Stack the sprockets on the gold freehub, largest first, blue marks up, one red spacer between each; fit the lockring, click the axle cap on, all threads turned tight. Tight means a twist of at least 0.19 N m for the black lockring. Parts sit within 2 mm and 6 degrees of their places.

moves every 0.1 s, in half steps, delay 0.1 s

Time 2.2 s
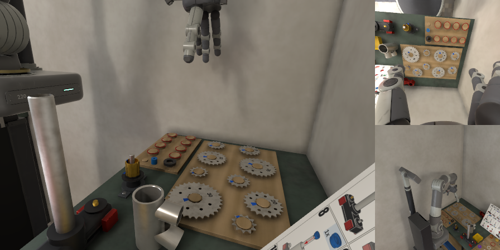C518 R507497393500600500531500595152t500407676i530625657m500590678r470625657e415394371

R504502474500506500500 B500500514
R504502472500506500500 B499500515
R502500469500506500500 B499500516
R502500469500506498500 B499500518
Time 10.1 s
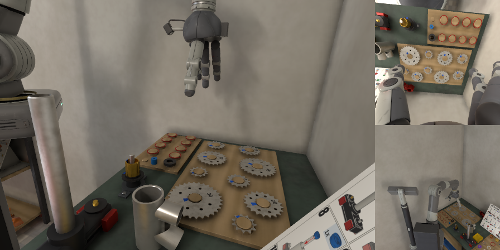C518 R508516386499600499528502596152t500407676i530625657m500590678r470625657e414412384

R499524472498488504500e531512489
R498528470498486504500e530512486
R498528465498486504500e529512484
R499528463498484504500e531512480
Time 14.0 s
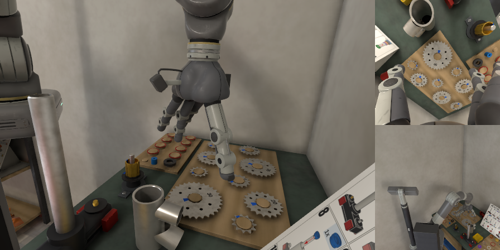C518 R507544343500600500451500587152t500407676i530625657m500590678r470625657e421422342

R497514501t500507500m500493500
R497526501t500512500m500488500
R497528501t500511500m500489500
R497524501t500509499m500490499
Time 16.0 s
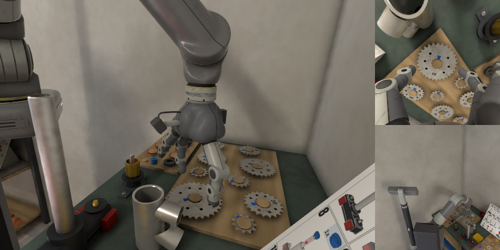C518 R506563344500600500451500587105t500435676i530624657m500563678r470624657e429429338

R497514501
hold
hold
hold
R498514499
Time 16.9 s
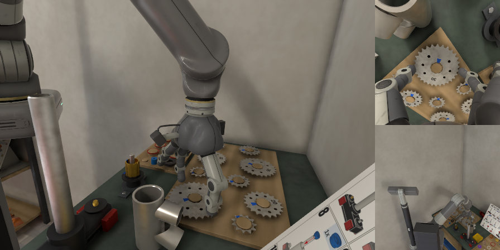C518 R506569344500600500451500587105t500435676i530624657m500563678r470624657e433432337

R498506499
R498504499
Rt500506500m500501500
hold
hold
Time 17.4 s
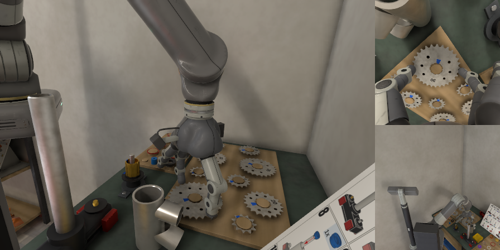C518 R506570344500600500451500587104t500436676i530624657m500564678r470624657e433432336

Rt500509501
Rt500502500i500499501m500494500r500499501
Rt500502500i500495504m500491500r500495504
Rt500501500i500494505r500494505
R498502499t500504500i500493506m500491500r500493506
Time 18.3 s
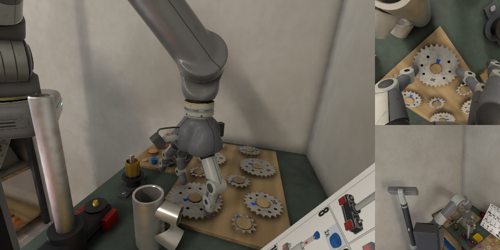C518 R506570344500600500451500587090t500442676i530614665m500555678r470614665e433432336

R496486498t500511499i500492505m500485499r500492505
R493472501500504500500t500512499i500492504m500484499r500492504
R483460507500508500500i500492504r500492504
R462452516500518500500i500493504r500493504
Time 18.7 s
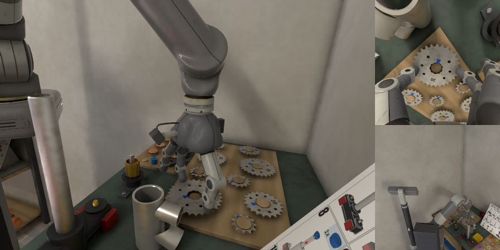C518 R506567344500600500452500588089t500443676i530604671m500555678r470604671e431430337

R440448523500528500500
R425448530500532500500i500495503r500495503
R417450533500532500500
R414456534502532501500
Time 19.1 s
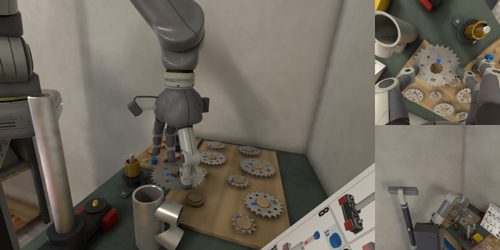C518 R494556349501600500469501595089t500444676i530597675m500556678r470597675e419419346

R411460535502532501500
R414474534501532503500
R420492532501532503500
R443518522502532501500
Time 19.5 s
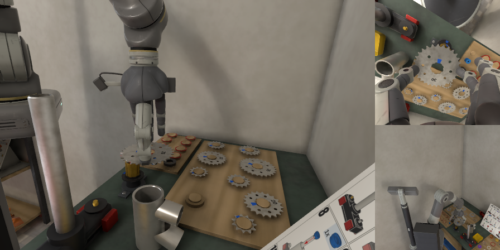C518 R475547357501600499493501600091t500443676i530595676m500557678r470595676e402409362

R469536511502528501500
R489538503502516501500
R496528500
R496514500
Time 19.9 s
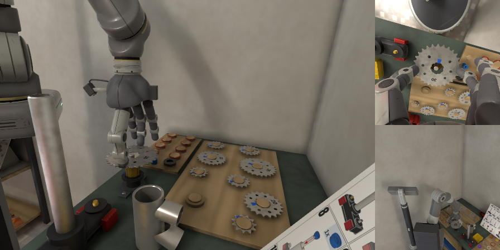C518 R468553360500600500513500599090t500443676i530595676m500557678r470595676e401409364

hold
hold
hold
hold
hold
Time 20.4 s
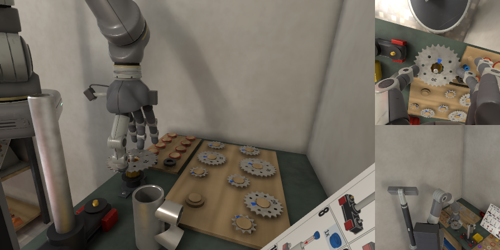C518 R467555360500600500513500599090t500443676i530595676m500557678r470595676e402409363

R499498497
hold
hold
R496500498
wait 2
R497500496
R497500494499500502500
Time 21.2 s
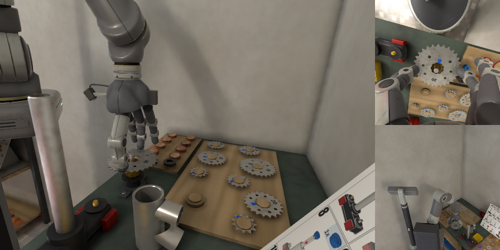C518 R467555360500600500513500599090t500443676i530595676m500556678r470595676e402409363

hold
hold
hold
hold
R494500499498500490500
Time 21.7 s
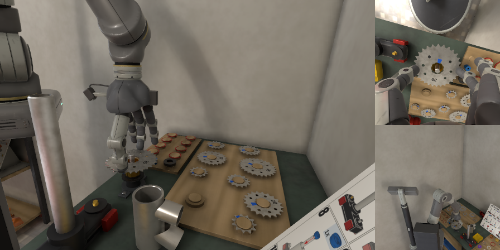C518 R467555359500600499513501599090t500443676i530595676m500556678r470595676e403409362

R489500499499500481500
R488502501499500486500
R496504500
R504504497501500503500
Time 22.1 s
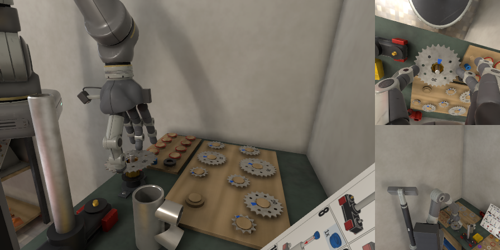C518 R466555359508600498513501599089t500444676i530595676m500556678r470595676e399408366

R502502496502500505500
R501500498501500507500
R501500498502500510500
R501502498502500510500e524512472
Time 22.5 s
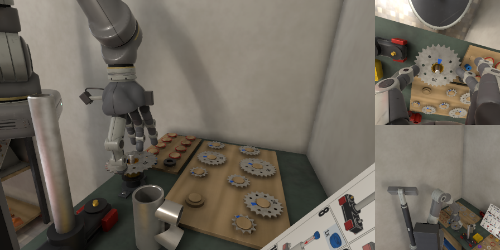C518 R467556359505600499513501599089t500444676i530595676m500556678r470595676e401409364

hold
hold
R498498499500500500500
hold
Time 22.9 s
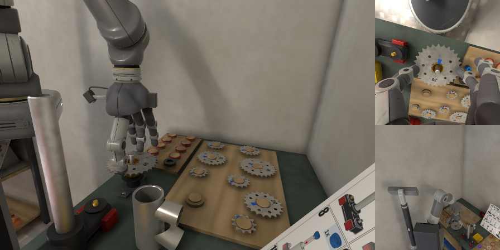C518 R467556359500600499513501599089t500444676i530595676m500556678r470595676e403410361

hold
R498510499
R498520499
R498524499
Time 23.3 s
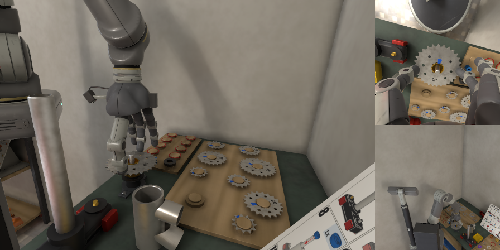C518 R467557359500600499513501599089t500444676i530595676m500556678r470595676e404410360

R496524498
R496524498
R498522499
R498516499
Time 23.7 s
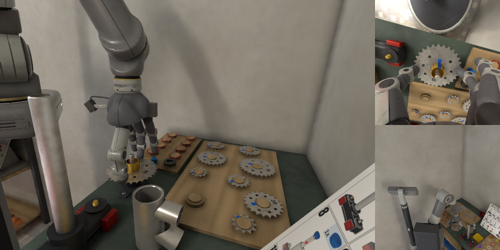C518 R467562359500600500513500599089t500444676i530595676m500556678r470595676e408412357

R498508499t500508500m500487499
Rt500503500m500496500
Rt500499500m500501500
Rt500498500m500503500
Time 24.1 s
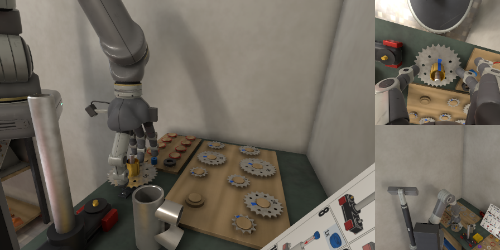C518 R467565359500600499513501599090t500443676i530595676m500556678r470595676e410413355

Rt500496500m500504500
Rt500496501m500505500
Rt500499500
Rt500502500m500503500
Rm500503500
Rt500504500
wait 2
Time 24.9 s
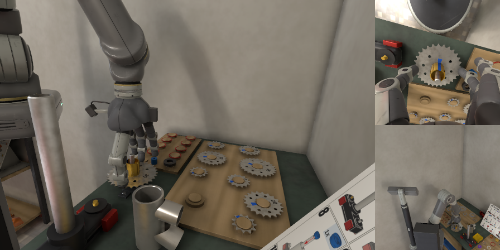C518 R467565359500600500513500599096t500443676i530595676m500562678r470595676e410413355

R496496498t500486500i500530481m500497500r500530481
R496482498t500494500m500489500
R498468499500498500500m500489500
R498456499500488500500t500500499m500489500
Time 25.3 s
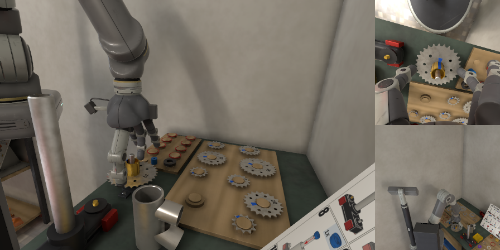C518 R467562359500600499513501599096t500437676i530621660m500556678r470621660e408412356

R499448502500476500500t500501499m500488493
R504448509502472501500t500506499m500488489
R509458521502470501500t500511500m500487484
R517476532500468500500t500512500m500496492
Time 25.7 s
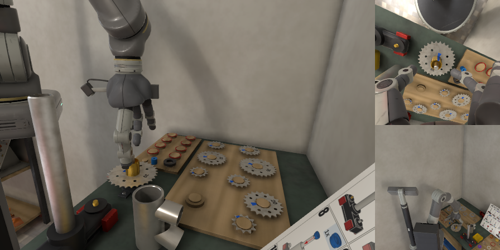C518 R468551361500600500495500600077t500440676i530624657m500540670r470624657e400409363

R523492542500470500500t500511498m500496493
R527504548502470501500t500512492m500498497
R525512547502470501500t500512487
R524516544500470500500t500512484m500499499
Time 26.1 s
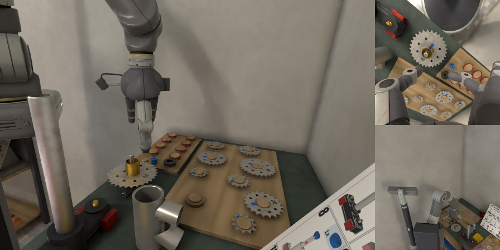C518 R473549369500600500474500597058t500452673i530624657m500534661r470624657e402409364

R523516546500470500500t500508495i500499501m500496499r500499501
R526516545501470498500t500498501i500500499m500499500r500500499
R526518545501468498500t500499498
R524520544501468498500t500501496i500501499r500501499
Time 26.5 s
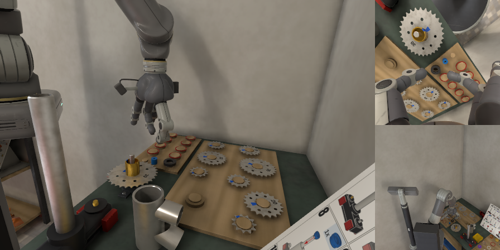C518 R480553380500600500450500587046t500463663i530623658m500532660r470623658e411412360

R524520544501470498500t500501500i500501500m500498499r500501500
R524518544500470500500t500502502i500497503m500494498r500497503e560530484
R524518544500470500500t500501499i500499501m500501500r500499501e561532487
R525520543503470499500e559532495
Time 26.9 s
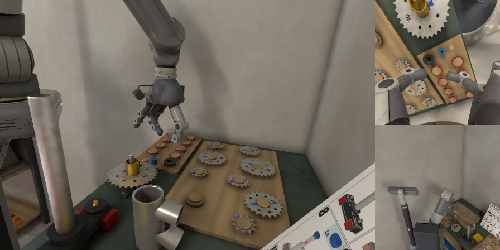C518 R486557391499600499431500572042t500464661i530623658m500529659r470623658e421417357

R524520544501470498500e557532503
R526520545501470498500i500501499r500501499e558534506
R524520544501470498500
R522522543500470500500
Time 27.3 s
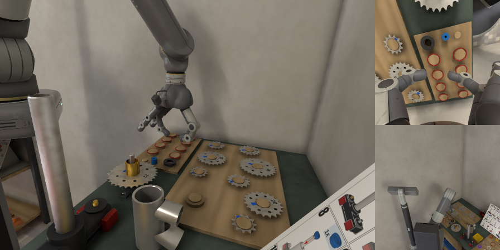C518 R492562401500600500416500554044t500465658i530624657m500532660r470624657e432423357

R521526541500470500500
R516532529501474498500
R506532514501482498500
R500520504501490498500
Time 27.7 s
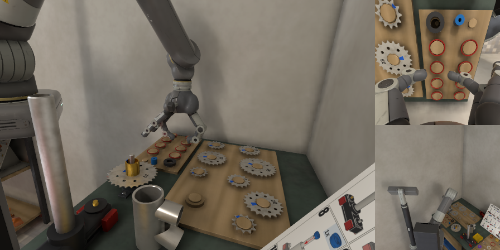C518 R496568409499600500406500535045t500465658i530624657m500533660r470624657e441429359

hold
R498500499
hold
R498502499
R496514498
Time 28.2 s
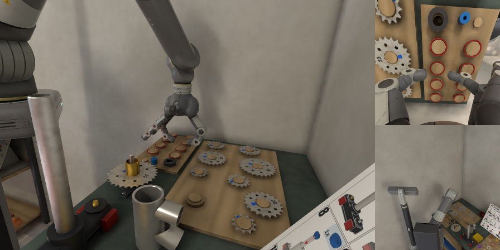C518 R496569409500600500405500532045t500465658i530624657m500533660r470624657e443431359

R496526500
R497526501
R498518499
R498508499
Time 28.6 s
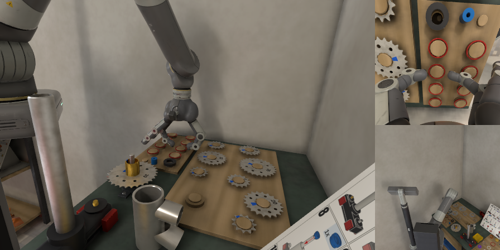C518 R496574409500600500405500532045t500465658i530624657m500533660r470624657e446433360

R498504499
hold
hold
Rt500502500m500496500
Rt500510500m500490500
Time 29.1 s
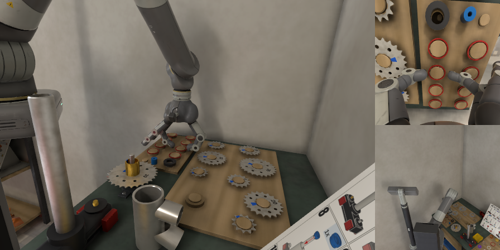C518 R496575409500600500405500532045t500465658i530624657m500533660r470624657e446434360

Rt500507500m500495500
Rm500495500
Rt500499499m500499499
Rt500500499i500496504m500496499r500496504
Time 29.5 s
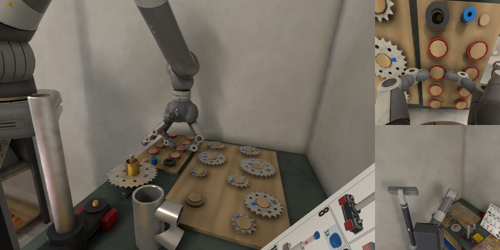C518 R496575409500600500405500532033t500471659i530624657m500527660r470624657e446433360

Ri500493506r500493506
R498500499t500501499i500493506r500493506
R498498499t500502499
R498492499i500496503m500497499r500496503
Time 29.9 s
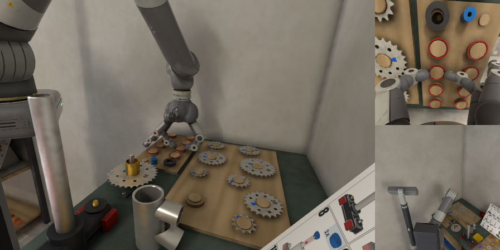C518 R496575409500600500405500532033t500470658i530618663m500525660r470618663e446433360

R496486498
R495474493500504500500i500497502r500497502
R491464484500510500500i500497502m500496499r500497502
R477460463500520500500i500497502r500497502
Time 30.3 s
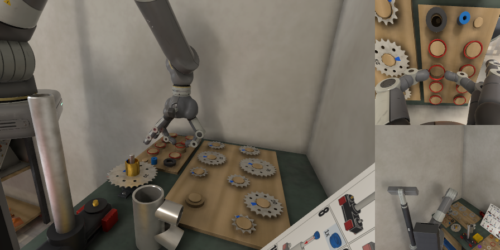C518 R496570408500600500406500534032t500470658i530614665m500525660r470614665e444431360

R466462445500530500500i500497502r500497502
R460466434502534501500
R458470430502536501500
R458472430500536500500
